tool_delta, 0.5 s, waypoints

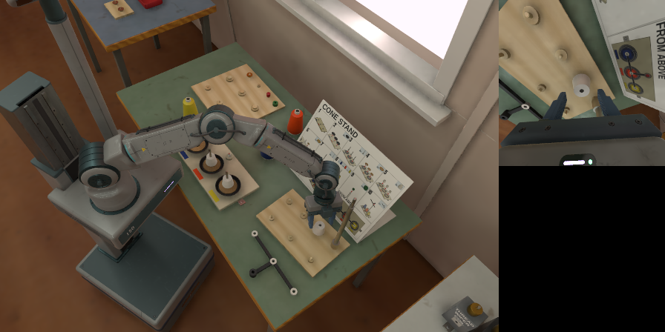R 238 1158 585, 4 98 -19, 98 -1 19, 59. Base. Camera 1236, 0 82 58, 100 0 0

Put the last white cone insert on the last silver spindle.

R509500539500500500500 B500500500
